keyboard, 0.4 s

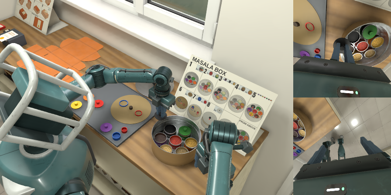R 183 745 438, 0 100 0, 43 0 -90, 110. L 62 908 860, 0 100 0, 73 0 -68, 15. Base. Camera 1035, 0 69 73, 100 0 0

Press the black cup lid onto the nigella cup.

L> d38 f6 s18 x15
